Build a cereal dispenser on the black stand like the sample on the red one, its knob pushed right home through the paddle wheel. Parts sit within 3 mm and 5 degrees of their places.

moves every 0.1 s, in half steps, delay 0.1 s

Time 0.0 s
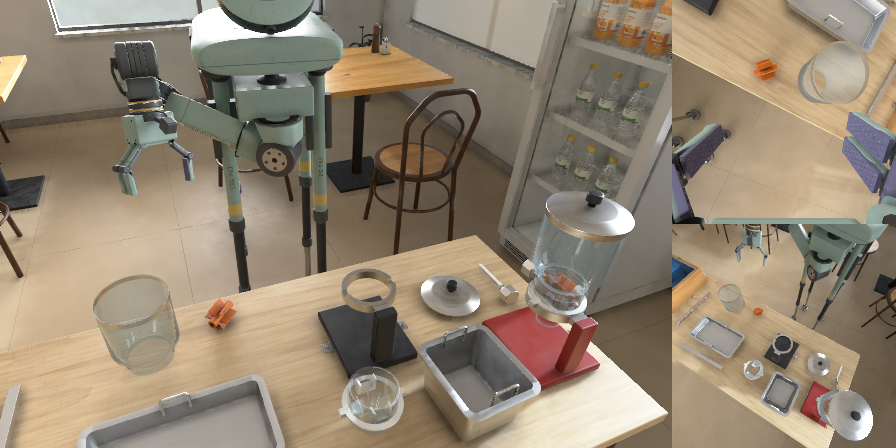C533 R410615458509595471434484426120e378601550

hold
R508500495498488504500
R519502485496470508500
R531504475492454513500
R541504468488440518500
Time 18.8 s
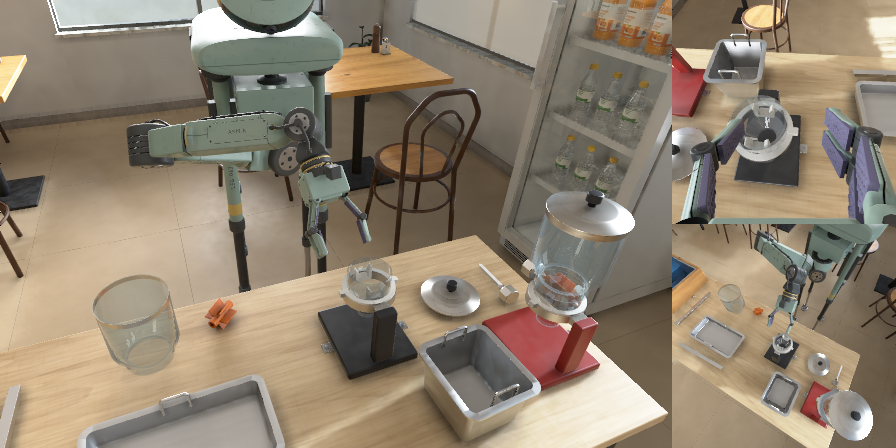C533 R501631433531571436409503458080e396607489

R403534516513532501500e459510554
R406548514513532501500e462514551
R406554514514532503500e465514549
R409556514514532503500e470516546
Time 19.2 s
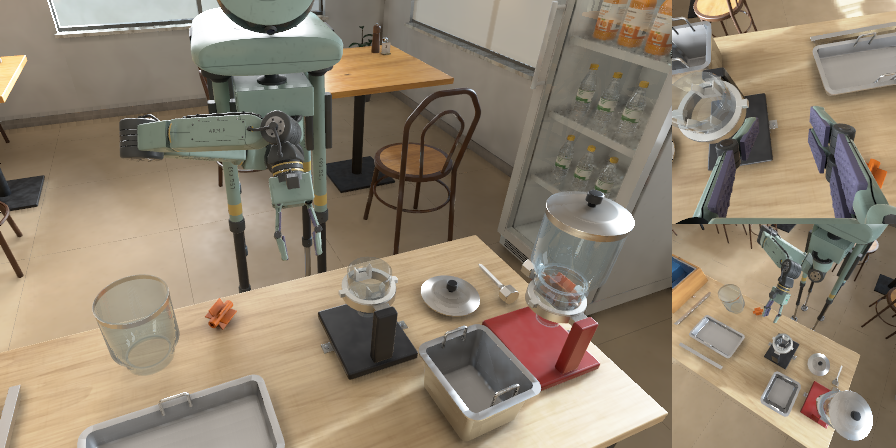C533 R479639436516576437402505481055e387609501

R412560515513532501500e471516550
R416560514511532502500
R414562516514532503500
R416562514514532503500
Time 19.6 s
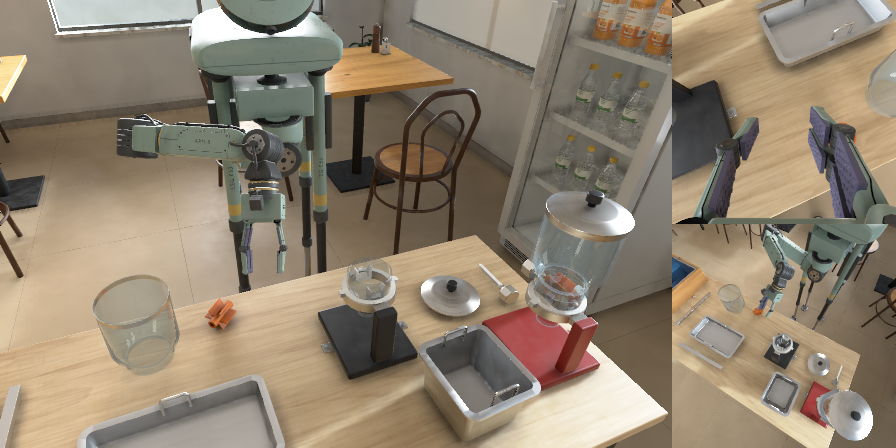C533 R460651439500582443400504506055e380613512

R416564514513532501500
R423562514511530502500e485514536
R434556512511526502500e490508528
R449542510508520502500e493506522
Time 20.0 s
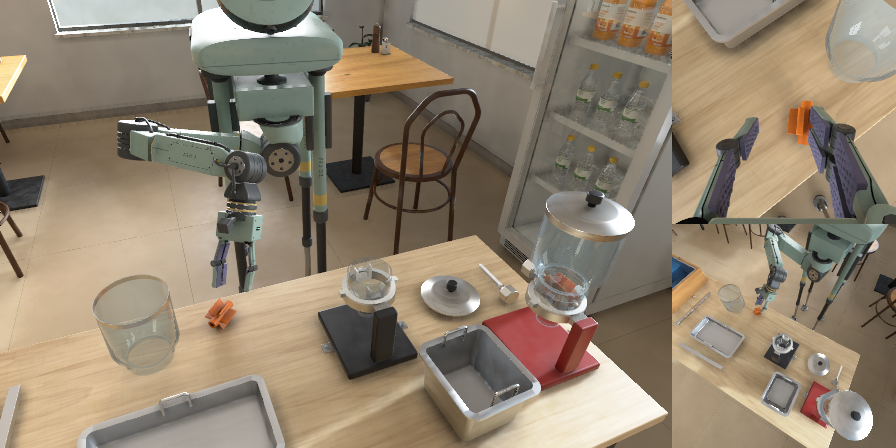C533 R443665442487587452404502529055e376618521

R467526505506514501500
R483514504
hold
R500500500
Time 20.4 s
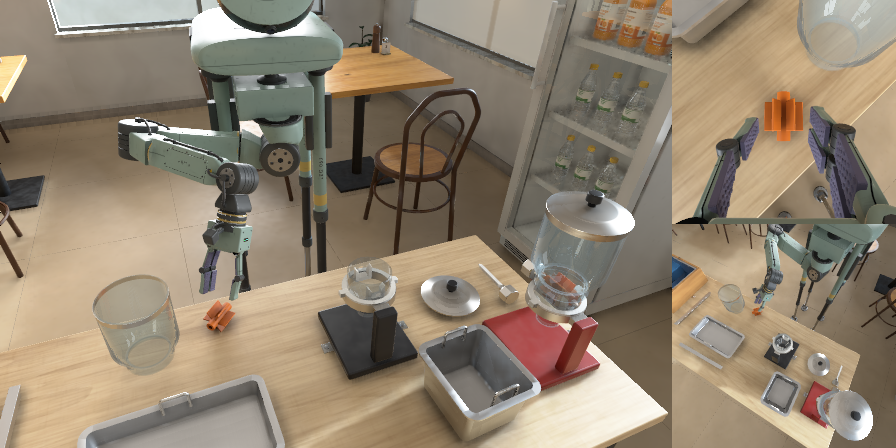C533 R436671443483588456407500537055e374619524

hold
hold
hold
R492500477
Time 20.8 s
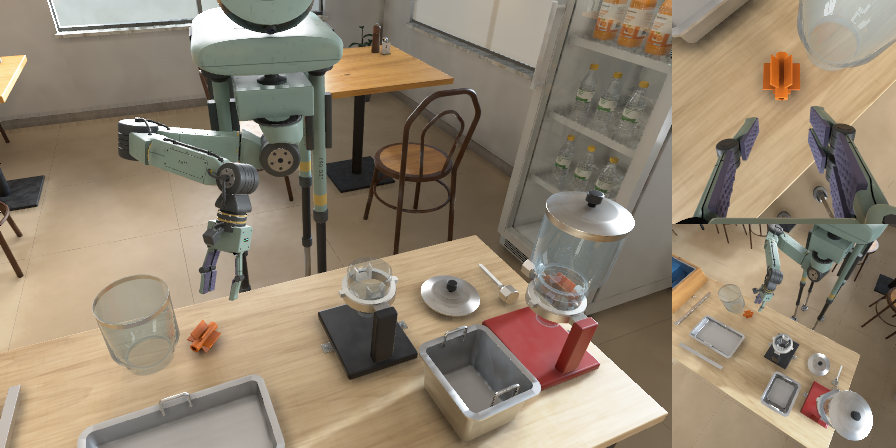C533 R436671443483588456407500537055e375619524

R484498453
R478498438
R478496433
R481498446
